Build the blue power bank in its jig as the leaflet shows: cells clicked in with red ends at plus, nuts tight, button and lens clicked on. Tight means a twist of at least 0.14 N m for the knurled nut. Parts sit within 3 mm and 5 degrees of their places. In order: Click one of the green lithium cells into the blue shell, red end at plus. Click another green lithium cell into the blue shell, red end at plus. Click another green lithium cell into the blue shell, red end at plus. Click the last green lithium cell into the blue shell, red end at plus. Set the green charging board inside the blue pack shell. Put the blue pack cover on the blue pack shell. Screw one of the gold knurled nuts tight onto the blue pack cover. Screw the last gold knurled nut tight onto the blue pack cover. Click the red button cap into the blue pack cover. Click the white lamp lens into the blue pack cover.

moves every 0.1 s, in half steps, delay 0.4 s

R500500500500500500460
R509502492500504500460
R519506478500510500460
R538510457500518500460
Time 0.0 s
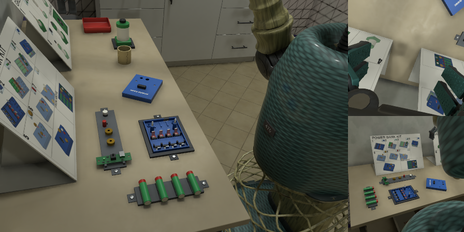C538 R421584489501600500530500405112e539499487

R556514435500524500460
R571518421500528500470
R576520416500530500500
R576522416500530500500
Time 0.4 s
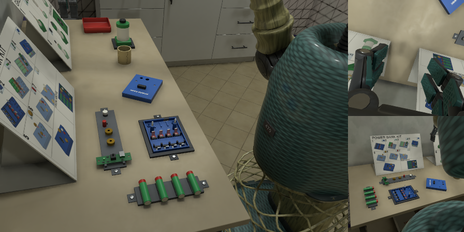C538 R424585486501600500525500403065e540499485

R576522418500530500500
R576522416500530500500
R577524414499530498500e563500418
R574524415499530498500e560502428
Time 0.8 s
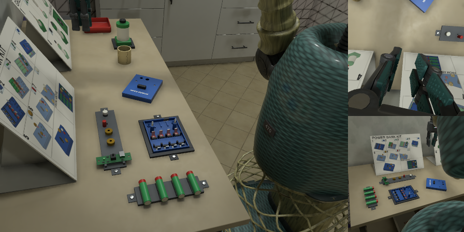C538 R439589469500600500504500400027e552494472

R574526417498530499500e557494469
R576526418498530499500e550486506
R576524418498530499500e541482524
R568524422499528498500e531484528
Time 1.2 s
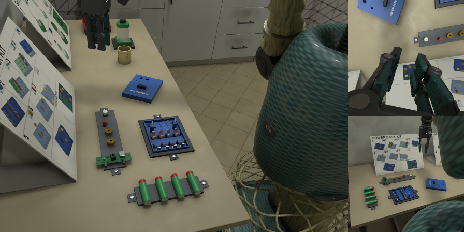C538 R455594451500600500482500402027e566493454

R562522430499524498500e514484546
R556520435498522499500e486480590
R561522432498524499500e473482600
R568524424498528499500e479492565
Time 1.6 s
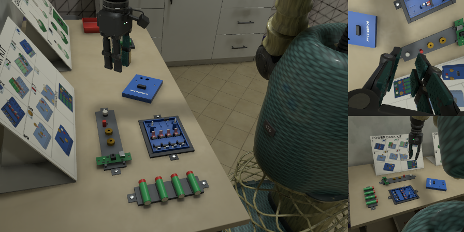C538 R471600433500600500460500408027e577491451

R575528413498530499500e491498522
R575528413498530499500e502500494
R574530417498530499500e506504479
R573534419499530498500e503506474
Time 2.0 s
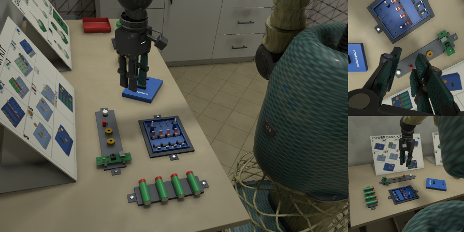C538 R484605419500600500444500417027e577487465

R574536417499530498500e492506479
R571536419498530499500e479508486
R571538421498530499500e471510483
R571540421498530499500e467512478
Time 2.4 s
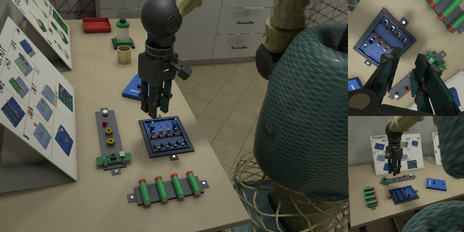C538 R502613398500600501425500434027e578488463

R568548422498530499500e461516470
R560552430499528498500e458522465
R542548450499524498500e458520473
R522538473498518499500e463516485
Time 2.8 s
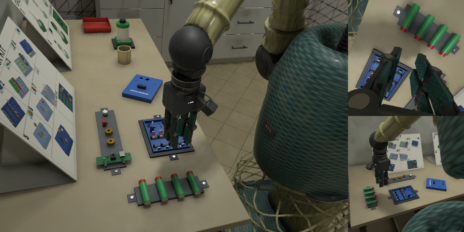C538 R518621381499600501412500452027e574489458

R509522490498510499500e474508495
hold
hold
hold
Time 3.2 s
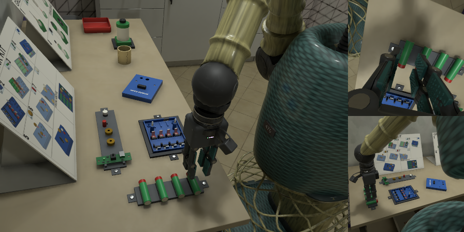C538 R527630371500600501406500467027e569493452

R494518505498500499500
R493538508
R494542507
R498534501
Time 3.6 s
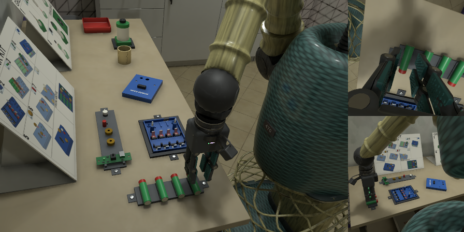C538 R528632370500600500405500470027e565494451

R500526500
R500520500
R500512500
hold
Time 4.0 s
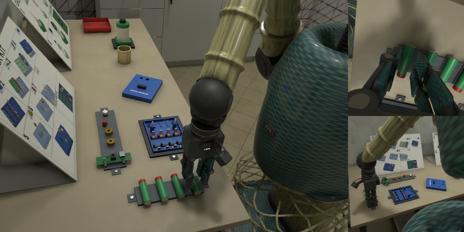C538 R527639371500600500405500470027e562496448

hold
hold
R502498501501500498473
hold
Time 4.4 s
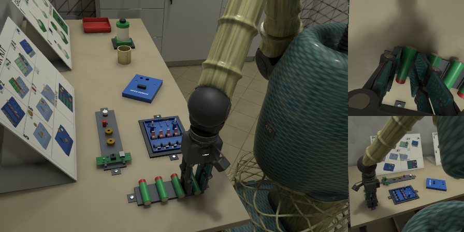C538 R527642371500600500405500470027e562497446

R500500500
hold
R500494500
R500480500e502494515
R498472506e499492527
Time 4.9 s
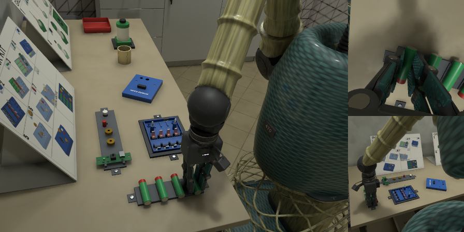C538 R527642371501600500405501470017e561497446

R494472519501500496500e489492536
R489478547503500490500
R482480578504500487500
R477484602504500485500
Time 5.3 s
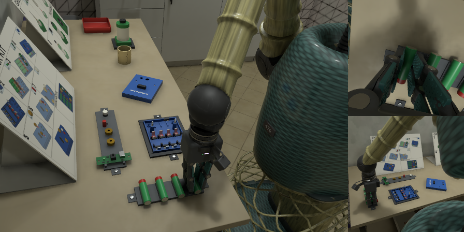C538 R527640371501600500405501470017e561496449

R474488611506500485500e457496598
R473496613507500483500
R474504611507500483500
R480510592506498485500
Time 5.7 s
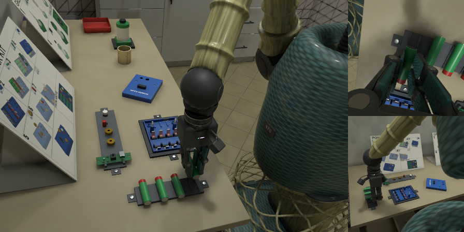C538 R524635384508600501405508470017e556494464

R487514561505498489500e472512538
R493514531e479510517
R497508512
R499500502502500501500
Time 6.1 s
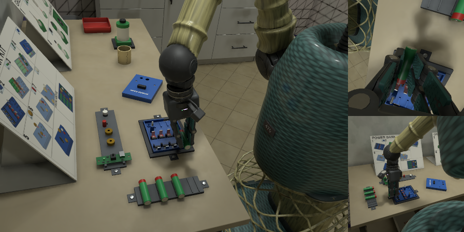C538 R519634405519598504406519470017e549495479

hold
hold
R502506501
R502514501
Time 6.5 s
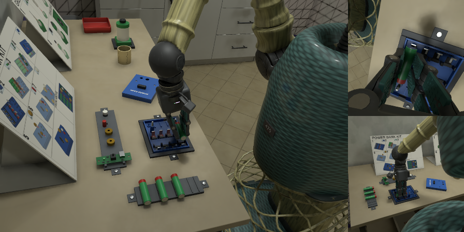C538 R517637413524597506408525470017e544496485

R502518501
R500516500
R500510500
hold
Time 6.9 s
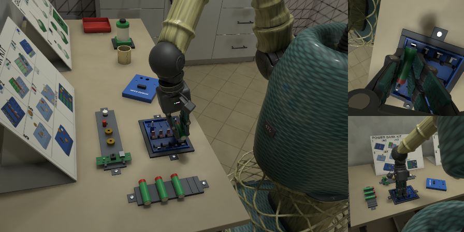C538 R517638413524597507408525470017e544497484

hold
R500500500500500500510
hold
hold
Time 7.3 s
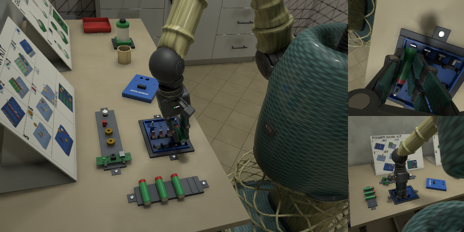C538 R517640414524597507408525470017e543497483

hold
R502498501
R500484500
R502472501
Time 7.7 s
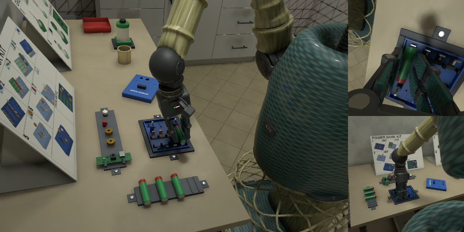C538 R517640414524597507408525470027e543497483

R512474503
R519484506e514494517
R519496506
R515506506
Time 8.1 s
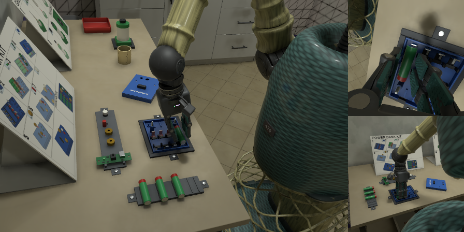C538 R517638414524597507408525470027e544497483

R510514503
R502518501
R500520500
R502524501
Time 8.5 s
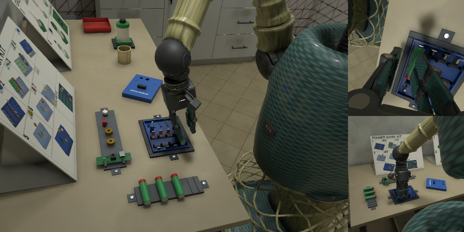C538 R521636415524597507408525470027e547495486

R504518501
hold
hold
R506494502
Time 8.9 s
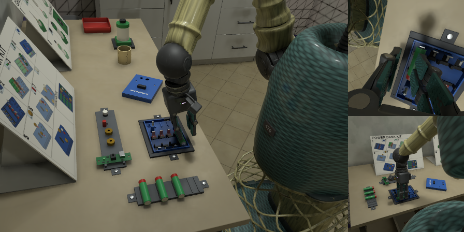C538 R521638415523597507408524470027e546495485

R504476499e505498518
R500468485500500500500e509494511
R496474463498500506500
R492482427497500510500
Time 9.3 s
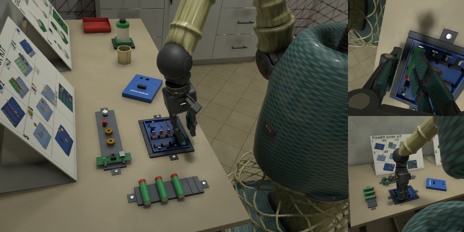C538 R521638415523597507407524470027e547495484

R491490395496500513500e514500423
R487498380494500515500e512506410
R486504375494500515500e514510402
R488508376494502515500e517514399
